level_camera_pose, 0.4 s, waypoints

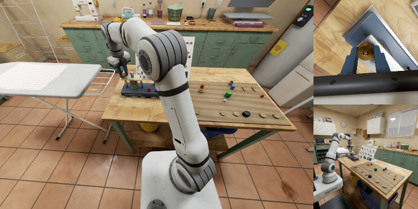R -203 383 552, 0 100 1, 67 -1 74, 28. Base. Camera 527, 0 77 63, 100 0 0
R449596388500600501567499574028 B500500500

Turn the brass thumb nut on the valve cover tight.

R449596388500600501563499577043
